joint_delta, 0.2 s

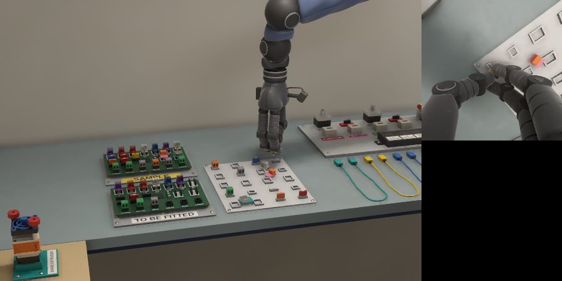R joints 119 43 -124 106 -71 19 55, 748 -288 47, -3 4 -100, -8 100 5, 0, tips 0 -6 175, 15 9 177, -15 2 175. Torso joints 524. Base. Camera 6 1234 774, 48 -78 -39, -85 -52 -1

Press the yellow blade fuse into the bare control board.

R505484512488488516504500t500527483i500475486m500482490 B500500500
